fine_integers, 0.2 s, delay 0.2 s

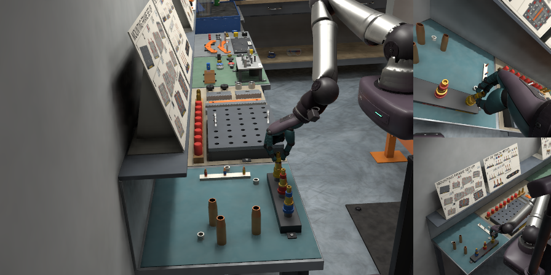R 382 -51 109, 6 4 -100, 96 -29 5, 8, tips 13 34 124, 25 57 126, 6 56 124, -10 43 56, -22 42 51. Base. Camera 651 1075 753, -5 -89 -45, -100 8 -6
38227,-5150,10887,25137,18756,1232,800,1344,3354,12376,2478,5744,12576,595,5564,12442,-1044,4333,5569,-2199,4167,5077,0,0,0

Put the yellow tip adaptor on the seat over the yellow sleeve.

37721,-4910,10666,30640,4615,795,0,1845,4976,11888,2125,4422,12076,582,5160,12265,-1019,4282,5579,-2157,4163,5077,-3,-18,-1
